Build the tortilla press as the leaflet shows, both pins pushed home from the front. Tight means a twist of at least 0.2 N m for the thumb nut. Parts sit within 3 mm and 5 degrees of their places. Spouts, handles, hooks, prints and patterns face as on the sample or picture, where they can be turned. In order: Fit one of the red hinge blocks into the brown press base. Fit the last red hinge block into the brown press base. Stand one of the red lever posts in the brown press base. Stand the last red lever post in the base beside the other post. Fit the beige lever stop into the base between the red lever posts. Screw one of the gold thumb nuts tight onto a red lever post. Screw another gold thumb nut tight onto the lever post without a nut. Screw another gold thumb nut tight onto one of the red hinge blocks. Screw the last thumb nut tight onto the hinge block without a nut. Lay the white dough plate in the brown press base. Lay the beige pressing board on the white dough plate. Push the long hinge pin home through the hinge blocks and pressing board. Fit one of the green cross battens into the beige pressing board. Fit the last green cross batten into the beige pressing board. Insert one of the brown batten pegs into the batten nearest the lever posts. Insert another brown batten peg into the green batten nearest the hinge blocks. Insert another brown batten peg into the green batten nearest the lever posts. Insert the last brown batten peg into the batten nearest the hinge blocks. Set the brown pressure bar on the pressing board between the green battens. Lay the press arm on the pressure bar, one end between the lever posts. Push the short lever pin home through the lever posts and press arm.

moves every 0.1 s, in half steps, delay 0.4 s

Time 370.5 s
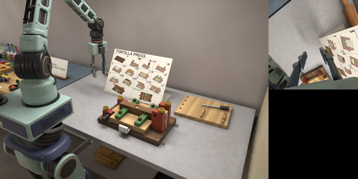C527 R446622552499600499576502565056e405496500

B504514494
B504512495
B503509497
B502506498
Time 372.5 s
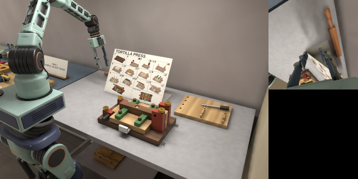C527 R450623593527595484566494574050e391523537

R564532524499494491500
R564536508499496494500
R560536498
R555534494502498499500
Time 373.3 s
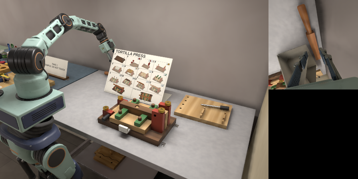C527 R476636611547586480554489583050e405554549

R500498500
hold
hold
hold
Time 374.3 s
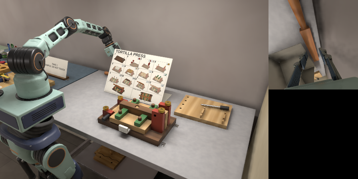C527 R481639610548586481554489583050e408555548

R500542500
R500536500
R500520500
hold
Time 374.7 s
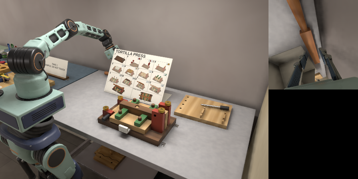C527 R481648610548586481554489583050e408561549

hold
hold
hold
R500500500500500500460
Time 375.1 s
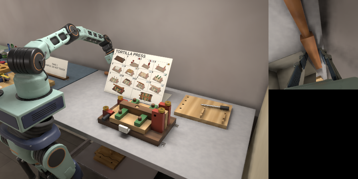C527 R481653610548586481554489583050e409564549

R500500500500500500460
R500500500500500500460
R500500500500500500460
R500500500500500500490
R500500500500500500490
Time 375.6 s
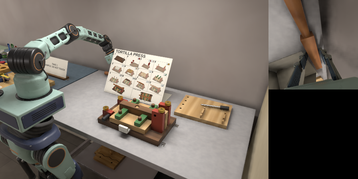C527 R481653610548586481554489583047e409564549

R500500500500500500490
hold
hold
hold
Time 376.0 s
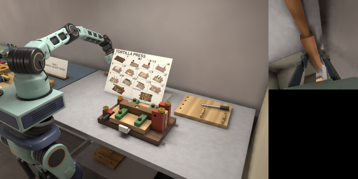C527 R481653610548586481554488583040e409564549

hold
R500490500
R500478500
R498462501
R496452500
R492438505
R487428506
R485422507
R485416507
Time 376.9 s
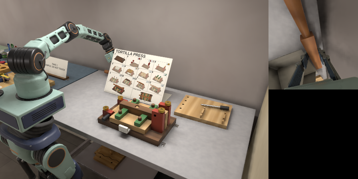C527 R480646610547586481554488583040e408559549

R489414505
R492414503
R496410500
R499410498
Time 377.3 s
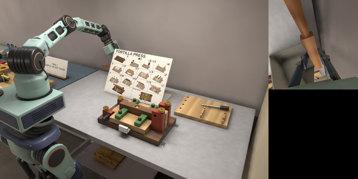C527 R477629611548586481554488583040e406550548

R501410497
R500412496
R498410497
R499412498
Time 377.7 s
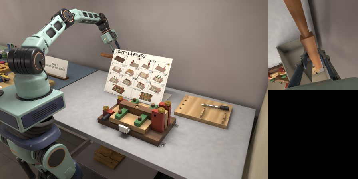C527 R476610612547586481554488583040e406543545

R499432498
R499454498
R499462498e537544503
R501474497e536544501
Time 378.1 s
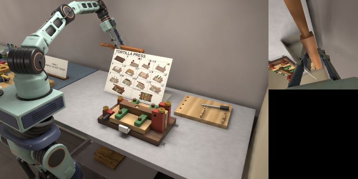C527 R476590611547586481554488583040e409540544

R501492497e516520499
R499498498e499504498
Re496500498
hold
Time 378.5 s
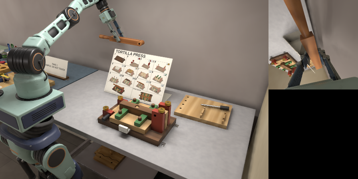C527 R476582611548586481554488583040e417547544

hold
R501498497e473454491
R502498487e453412482
R500494481e460424478
